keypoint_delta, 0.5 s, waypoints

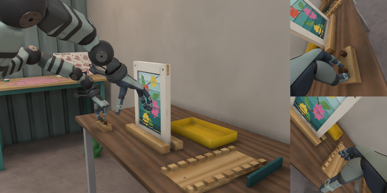R -43 202 755, 0 100 0, 87 0 50, 81, tips 13 -10 103, 18 89 104, 3 90 105, -11 90 102. L -230 373 1231, -1 100 0, -86 -1 51, 10, tips 14 -22 105, 14 -52 106, 6 -38 52, -8 -36 47. Base. Camera 422, -1 21 98, 100 3 0

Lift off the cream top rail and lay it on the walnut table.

R500500500 L488449496491500501508500497t499505500i499491500m499501509r500502507
